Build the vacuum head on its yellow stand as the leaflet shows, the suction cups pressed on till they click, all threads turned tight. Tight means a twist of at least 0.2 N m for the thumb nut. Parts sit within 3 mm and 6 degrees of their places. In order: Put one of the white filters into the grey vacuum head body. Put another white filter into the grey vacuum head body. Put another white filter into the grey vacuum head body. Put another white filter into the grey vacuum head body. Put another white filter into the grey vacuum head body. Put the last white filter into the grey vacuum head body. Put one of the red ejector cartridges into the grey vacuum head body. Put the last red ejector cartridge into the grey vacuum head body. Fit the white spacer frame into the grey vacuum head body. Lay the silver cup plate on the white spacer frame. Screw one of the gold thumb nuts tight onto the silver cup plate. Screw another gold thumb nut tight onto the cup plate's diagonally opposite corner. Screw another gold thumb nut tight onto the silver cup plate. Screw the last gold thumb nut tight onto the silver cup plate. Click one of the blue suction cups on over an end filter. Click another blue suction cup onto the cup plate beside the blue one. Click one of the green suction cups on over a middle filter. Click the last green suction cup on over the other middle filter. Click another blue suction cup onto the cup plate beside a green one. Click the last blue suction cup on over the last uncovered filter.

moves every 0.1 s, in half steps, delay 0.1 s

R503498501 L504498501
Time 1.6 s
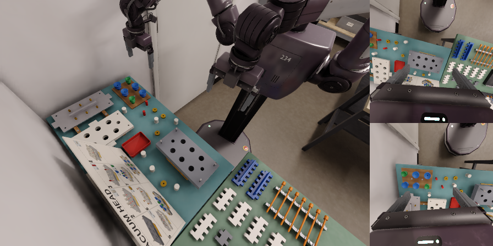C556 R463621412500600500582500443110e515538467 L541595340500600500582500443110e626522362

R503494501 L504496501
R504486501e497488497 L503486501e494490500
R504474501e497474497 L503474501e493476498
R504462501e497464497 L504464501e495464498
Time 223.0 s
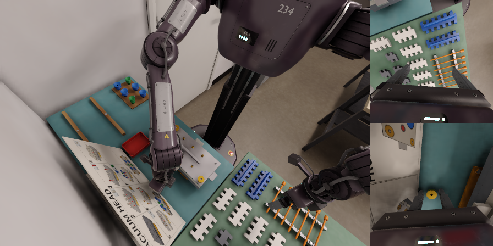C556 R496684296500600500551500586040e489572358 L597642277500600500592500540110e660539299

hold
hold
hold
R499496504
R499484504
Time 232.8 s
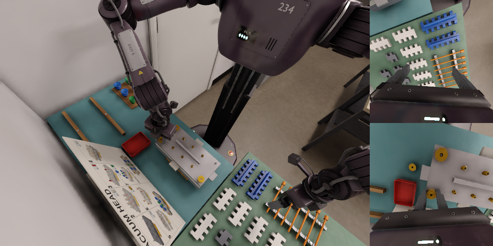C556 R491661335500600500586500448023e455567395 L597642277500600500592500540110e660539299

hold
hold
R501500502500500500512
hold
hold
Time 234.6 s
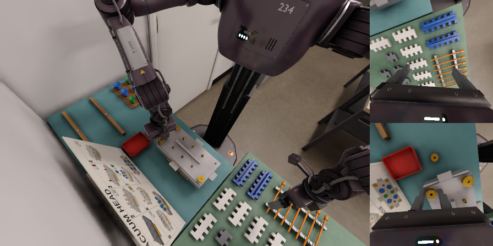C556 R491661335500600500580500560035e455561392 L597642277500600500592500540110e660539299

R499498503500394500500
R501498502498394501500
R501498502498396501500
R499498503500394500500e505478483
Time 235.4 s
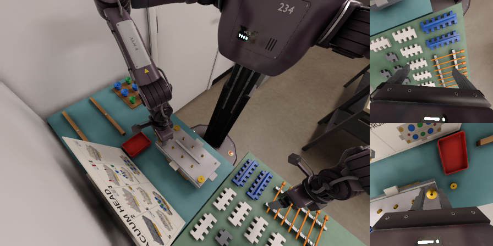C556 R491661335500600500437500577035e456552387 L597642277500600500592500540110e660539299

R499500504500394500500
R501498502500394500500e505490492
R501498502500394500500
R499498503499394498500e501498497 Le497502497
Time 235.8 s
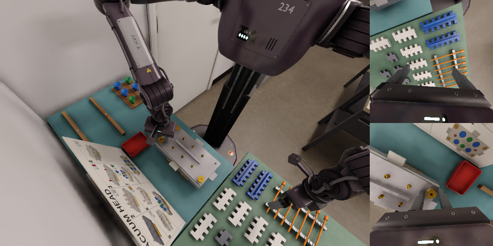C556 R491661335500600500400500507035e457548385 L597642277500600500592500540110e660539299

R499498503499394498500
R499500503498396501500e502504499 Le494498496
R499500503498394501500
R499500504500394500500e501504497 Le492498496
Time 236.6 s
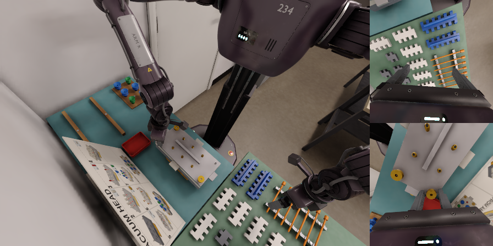C556 R491660335500600500497500400035e457545384 L597642277500600500592500540110e660539299

R499500503500492500500
hold
R499498504500500500482
hold
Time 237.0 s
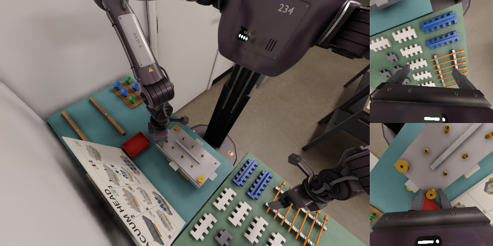C556 R491660335500600500514500401035e458544383 L597642277500600500592500540110e660539299

hold
hold
hold
R499500503
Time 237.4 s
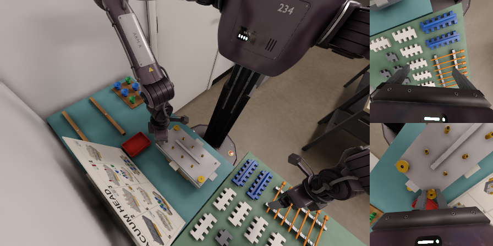C556 R491660335500600500514500401024e458544383 L597642277500600500592500540110e660539299

R499500503500514500500
R499500503500540500492
R499500503500566500500
R499500503500588500500
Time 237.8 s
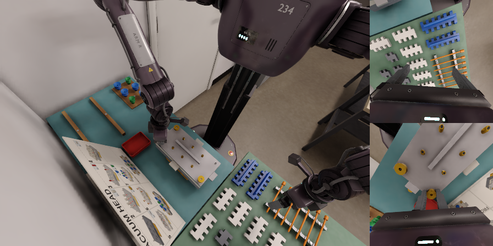C556 R491660335500600500500500400023e458545384 L597642277500600500592500540110e660539299

R499500503500602500500
R499500503500604500500
R499500504500604500500
R499500504500606500500
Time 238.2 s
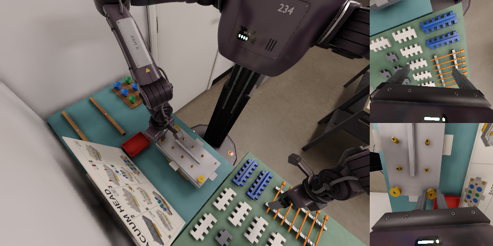C556 R491660335500600500434500425023e456550387 L597642277500600500592500540110e660539299

R499500504500606500500
R501500504500604500500e500522506
R501500504500604500500
R501500504500604500500
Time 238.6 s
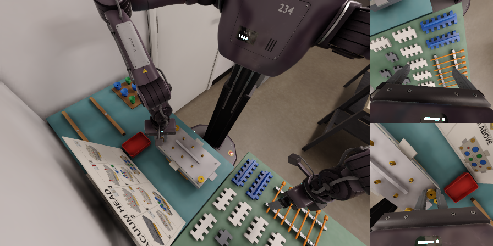C556 R490660335500600500400500496023e455556390 L597642277500600500592500540110e660539299

R501500504500604500500
R501500504500604500500e501516504
R501500504500604500500
R501500504500604500500
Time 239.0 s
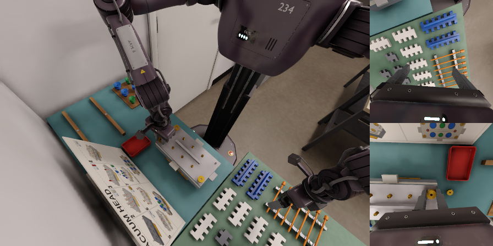C556 R490660335500600500427500568023e455560392 L597642277500600500592500540110e660538299

R503500503500606500500
R503500503500606500500
R503500503500604500500e503514501
R503500503500604500500
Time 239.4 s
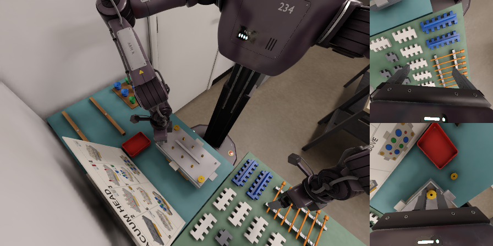C556 R490660335500600500498500600023e455565394 L597642277500600500592500540110e660538299

R503500503500604500500
R503500501500604500500e502502495
R503500501500604500500
R503500501500604500500e502500495
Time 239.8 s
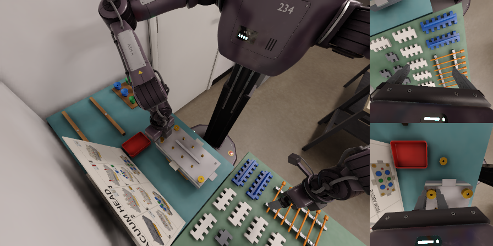C556 R490660335500600500570500571023e455566395 L597642277500600500592500540110e660539299

R503500501500606500500e502496493
R503500501500606500500
R503500501500604500500e502506499
R501500502500606500500e501496496
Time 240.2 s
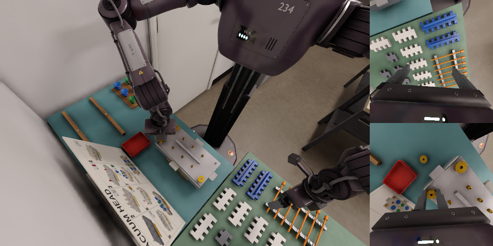C556 R490660335500600500600500499023e455567395 L597642277500600500592500540110e660538299

R501500502500596500500
R501500502498578501500
R501500502498552501500
R501500502500524500500
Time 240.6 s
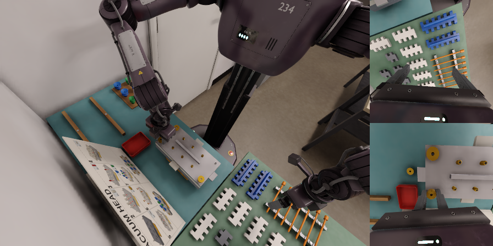C556 R491661335500600500576500435023e455568396 L597642277500600500592500540110e660538299

hold
hold
R501500502500500500512
hold
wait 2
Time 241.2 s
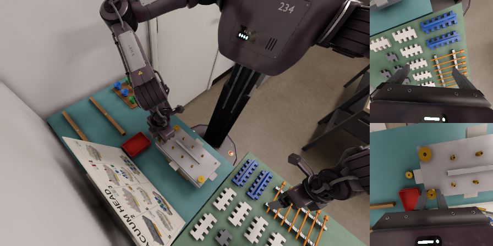C556 R491661335500600500568500427023e456568396 L597642277500600500592500540110e660538299

hold
hold
R499498503500494500500
R499498503500472500500
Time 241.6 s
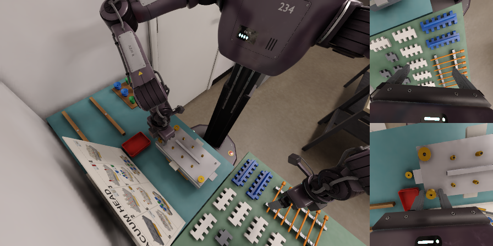C556 R491661335500600500568500427035e456568396 L597642277500600500592500540110e660538299

R499500503500446500500e497486492
R501500502500422500500
R501498502500404500500
R501498502500396500500
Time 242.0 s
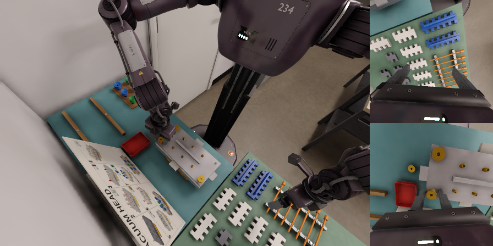C556 R491661335500600500591500458035e455566394 L597642277500600500592500540110e660539299

R499498503500394500500e498478490
R499498503499394498500
R501498502500394500500
R501500504500394500500e502482487
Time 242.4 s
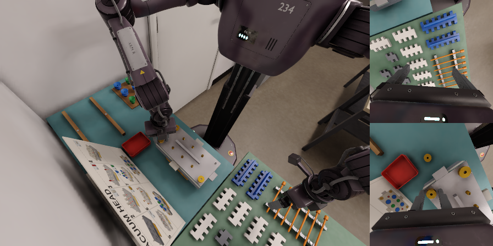C556 R491661335500600500593500536035e455562393 L597642277500600500592500540110e660538299

R499498503500394500500
R499498503500394500500
R501498502498394501500e502476487
R501500502498394501500
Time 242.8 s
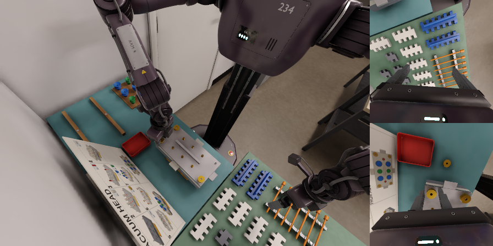C556 R491661335500600500539500592035e455558391 L597642277500600500592500540110e660539299

R499500503500394500500
R499498504500394500500
R501498502500394500500e507476483
R501498502500394500500
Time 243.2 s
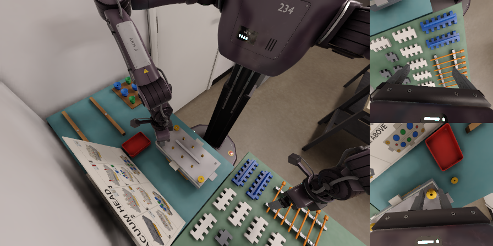C556 R491661335500600500460500592035e455553389 L597642277500600500592500540110e660539299

R499498503500394500500
R499500504500394500500e508476482
R501500502500396500500e505488490 Le495500498
R501498502500394500500
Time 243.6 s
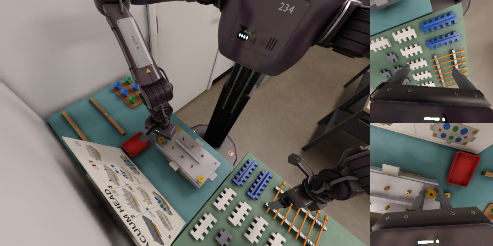C556 R491661335500600500406500534035e457548385 L597642277500600500592500540110e660539299

R499498504500394500500e500502500 Le494500496
R499498503500394500500e500504500 Le494498496
R499500503500394500500e500506500 Le494500496
R499500503500394500500
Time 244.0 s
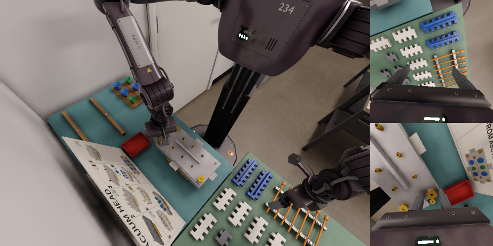C556 R491661335500600500415500447035e457547385 L597642277500600500592500540110e660539299

R499500503500394500500e502502499 Le492500496
R501498502500394500500
R501498504500402500500
R499498503500438500500
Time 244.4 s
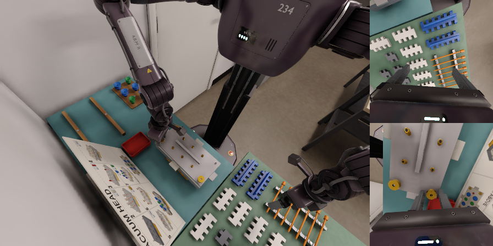C556 R491661335500600500470500405035e457547385 L597642277500600500592500540110e660539299

hold
hold
R501498502500500500482
hold
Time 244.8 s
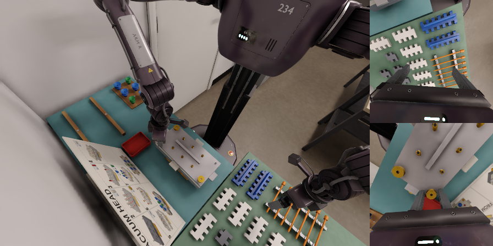C556 R491661335500600500497500400035e458545384 L597642277500600500592500540110e660539299

hold
hold
R499500503
hold
R499500503499506498492
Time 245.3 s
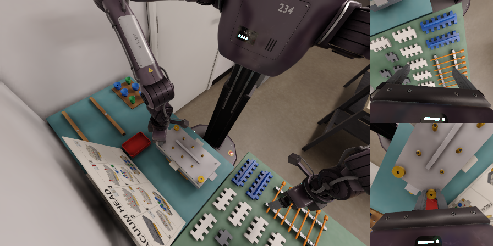C556 R491661335500600500497500400023e458545383 L597642277500600500592500540110e660539299

R499500503499528498500
R499500503500554500500
R499500503500578500500
R499500503498596501500
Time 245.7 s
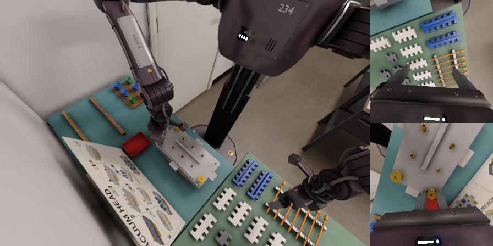C556 R491661335500600500476500403023e457547384 L597642277500600500592500540110e660539299

R499500503500606500500
R499500504500606500500
R499500504500606500500e497520510
R501500504500606500500
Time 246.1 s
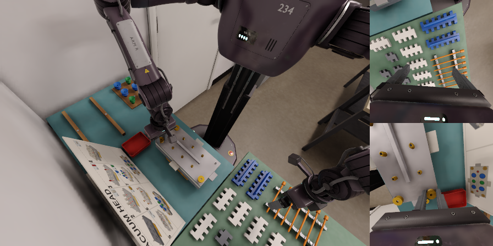C556 R491661335500600500415500447023e455552388 L597642277500600500592500540110e660539299

R501500504500606500500
R501500504500606500500
R501500504500606500500
R501500504500606500500
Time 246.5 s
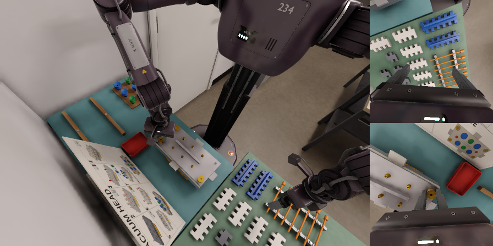C556 R490661335500600500403500525023e455557391 L597642277500600500592500540110e660538299

R501500504500606500500e501516504
R501500504500606500500
R503500503500606500500
R503500503500604500500
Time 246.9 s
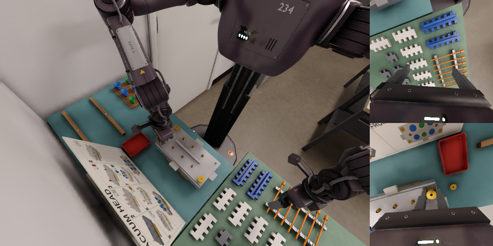C556 R490661335500600500460500592023e455563393 L597642277500600500592500540110e660538299

R503500503500606500500
R503500503500606500500e504516501
R503500503500606500500
R503500501500606500500e503512501
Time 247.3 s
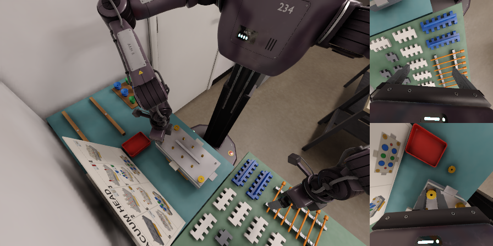C556 R490661335500600500529500596023e455566395 L597642277500600500592500540110e660538299

R503500501500606500500e502502495
R503500501500604500500
R503500501500604500500e502502495
R503500501500606500500e500494494
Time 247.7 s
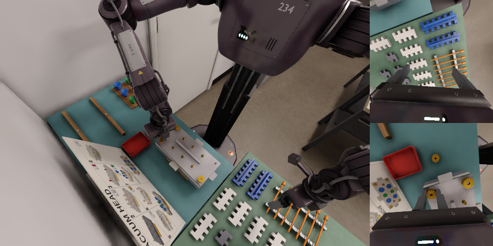C556 R490661335500600500589500545023e455567395 L597642277500600500592500540110e660538299

R503500501500606500500
R501500502500606500500
R501500502500606500500e503514503
R501500502500600500500
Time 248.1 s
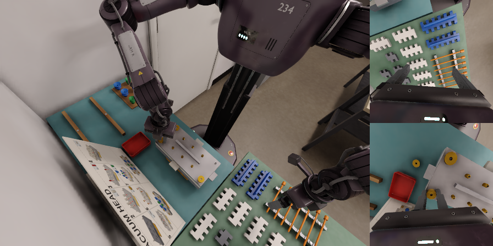C556 R491661335500600500594500467023e456569396 L597642277500600500592500540110e660538299

R500500500500562500500
hold
hold
R501500502498500501500
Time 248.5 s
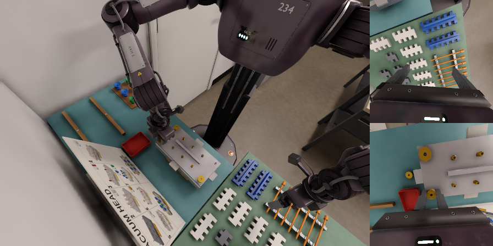C556 R491661335500600500569500427023e456570396 L597642277500600500592500540110e660538299

hold
hold
R501500502500500500512
hold
hold
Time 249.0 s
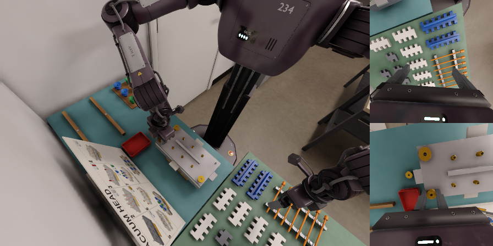C556 R491661335500600500568500427023e456570396 L597642277500600500592500540110e660538299

hold
hold
hold
R499498503500496500500
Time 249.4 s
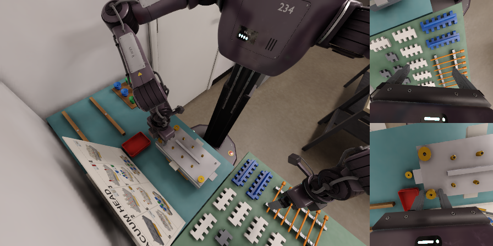C556 R491661335500600500568500427035e456570396 L597642277500600500592500540110e660538299

R499500503500474500500
R499500503500446500500
R501498502500420500500
R501498502499402498500e498482490
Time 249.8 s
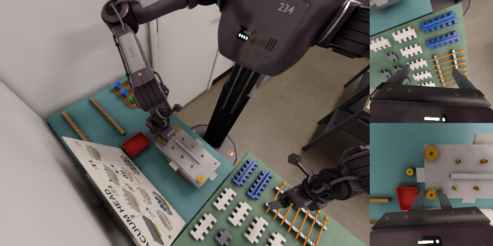C556 R491661335500600500582500443035e456570396 L597642277500600500592500540110e660538299

R501498502499396498500
R499498503498394501500
R499500503498394501500
R499498503500394500500e499478485
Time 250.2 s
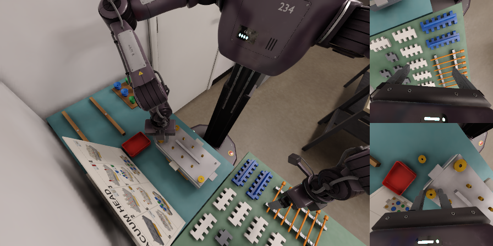C556 R491661335500600500597500526035e455565395 L597642277500600500592500540110e660538299

R501498504500394500500
R501498502500394500500
R501500502500394500500
R499500503498394501500e502478487
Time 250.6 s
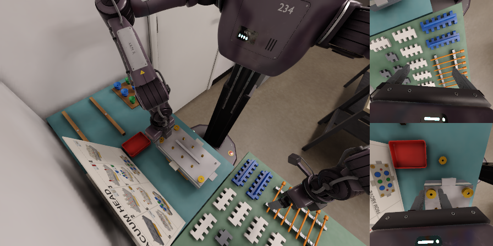C556 R491661335500600500548500588035e455561392 L597642277500600500592500540110e660538299

R499498504498394501500
R499498503500394500500
R501498502500394500500
R501498502500394500500e505478483
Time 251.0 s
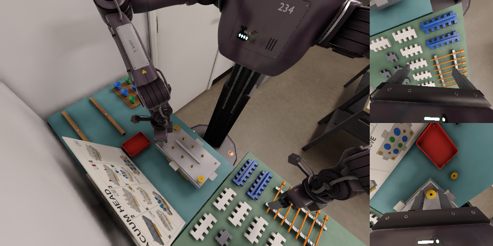C556 R491661335500600500479500598035e455557391 L597642277500600500592500540110e660538299

R501498502500394500500
R499500503500394500500
R499500504500394500500e507476483
R499498503498394501500
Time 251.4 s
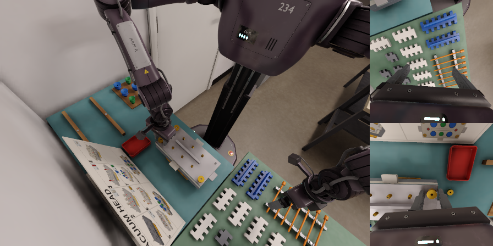C556 R491661335500600500415500552035e456553388 L597642277500600500592500540110e660538299

R501498502500396500500
R501498504500394500500
R499498503499394498500e502492495 Le492500496
R499500503499394498500e500504500 Le492500496
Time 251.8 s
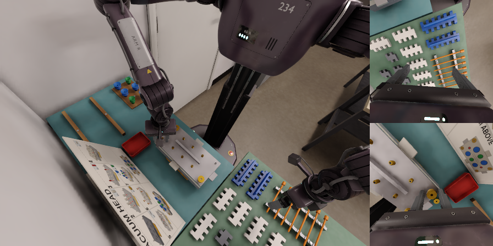C556 R491661335500600500403500475035e457547385 L597642277500600500592500540110e660538299

R499500503500396500500e501502497 Le494502496
R499498504500394500500e501502497 Le494502496
R501500504500394500500
R499500503500402500500e503492490
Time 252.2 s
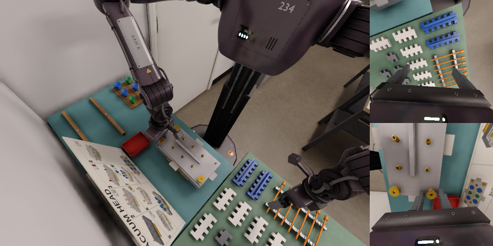C556 R491661335500600500452500412035e457547385 L597642277500600500592500540110e660538299

R500496500498440501500
R501498504500480500500
R499498503500496500500
R499500503500500500482
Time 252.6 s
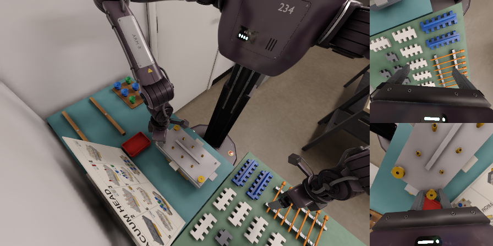C556 R491661335500600500497500400035e457546384 L597642277500600500592500540110e660539299

hold
hold
hold
hold
hold
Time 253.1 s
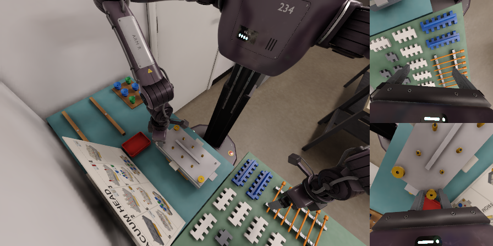C556 R491661335500600500497500400035e457546384 L597642277500600500592500540110e660539299

hold
hold
R499498503500504500500
R499498503500526500500
